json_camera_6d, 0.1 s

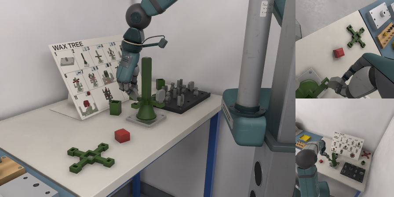R -55 -32 913, 8 58 81, -51 72 -46, 1, tips 16 36 125, 16 59 126, 6 44 66. Base. Camera 1220, 1 -94 -34
{"arm": {"position": [-0.055, -0.032, 0.913], "rotation": [0.856, 0.376, -0.355, -0.511, 0.724, -0.464], "gripper": 0.001, "thumb": [0.016, 0.036, 0.125], "index": [0.016, 0.059, 0.126], "middle": [0.006, 0.044, 0.066]}, "base": [0.000, 0.000, 0.000]}

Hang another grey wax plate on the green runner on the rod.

{"arm": {"position": [-0.053, -0.028, 0.917], "rotation": [0.856, 0.377, -0.355, -0.511, 0.724, -0.463], "gripper": 0.000, "thumb": [0.017, 0.043, 0.123], "index": [0.017, 0.051, 0.124], "middle": [0.006, 0.044, 0.067]}, "base": [0.000, 0.000, 0.000]}
